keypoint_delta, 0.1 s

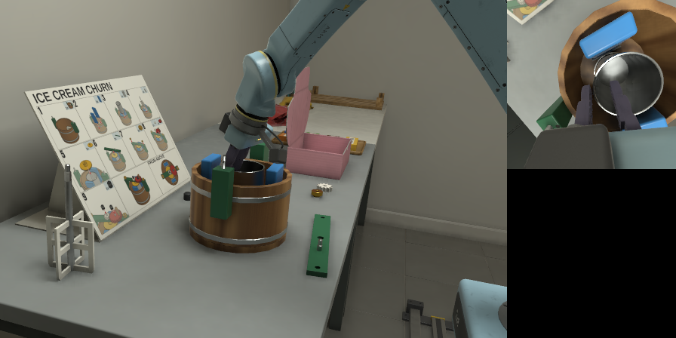R -29 258 884, -31 93 19, 53 0 85, 25. Base. Camera 407, 2 28 96, 100 -7 0

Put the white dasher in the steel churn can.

R478469485498499492490498496 B500500500
